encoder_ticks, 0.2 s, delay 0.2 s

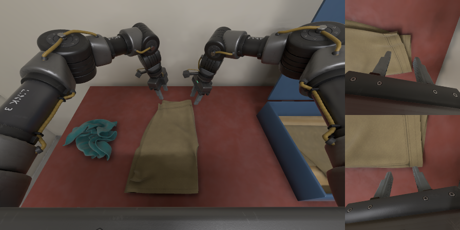R joints 98 15 -110 73 -65 19 47, 615 -114 88, -1 20 -98, 97 24 4, 47. L joints 95 4 -104 57 -70 16 34, 650 47 94, 5 -21 -98, 93 -36 13, 52. Torso joints 696. Base. Head 0 52. Camera 125 0 577, 62 0 -79, 0 -100 0
3166,2216,799,2878,1308,2265,2587,47,3128,2092,870,2691,1256,2232,2435,52,696,0,0,2048,2047,2639

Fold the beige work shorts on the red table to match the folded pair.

3120,2149,787,2703,1317,2304,2612,47,3079,2023,871,2530,1245,2266,2532,52,696,0,0,2048,2047,2639
